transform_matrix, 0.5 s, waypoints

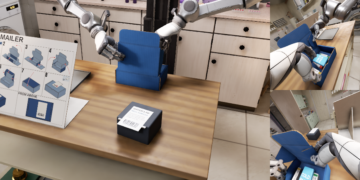R 637 -20 938, -6 82 -56, 100 5 -4, 1, tips 16 37 133, 23 54 134, 6 54 135, -11 47 60. L 518 108 927, -2 -20 -98, -78 61 -11, 65, tips 12 -10 134, 25 -91 135, 7 -91 135, -10 -43 71. Base. Camera 1655 340 1410, -82 -24 -51, -29 96 1
right matrix: 0.001 0.998 -0.064 0.637 0.564 0.052 0.824 -0.020 0.826 -0.037 -0.563 0.938; gripper: 0.001; thumb: 0.016 0.037 0.133; index: 0.023 0.054 0.134; middle: 0.006 0.054 0.135; ring: -0.011 0.047 0.060
left matrix: -0.622 -0.783 -0.019 0.518 -0.765 0.613 -0.199 0.108 0.167 -0.110 -0.980 0.927; gripper: 0.065; thumb: 0.012 -0.010 0.134; index: 0.025 -0.091 0.135; middle: 0.007 -0.091 0.135; ring: -0.010 -0.043 0.071
base: 0.000 0.000 0.000

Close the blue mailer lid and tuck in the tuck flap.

right matrix: 0.005 0.998 -0.067 0.636 0.566 0.053 0.823 -0.020 0.824 -0.042 -0.564 0.936; gripper: 0.000; thumb: 0.012 0.064 0.121; index: 0.021 0.041 0.128; middle: 0.004 0.036 0.124
left matrix: -0.317 -0.945 -0.081 0.546 -0.857 0.322 -0.403 0.216 0.407 -0.058 -0.912 0.945; gripper: 0.102; thumb: 0.009 0.008 0.134; index: 0.025 -0.110 0.135; middle: 0.007 -0.112 0.135
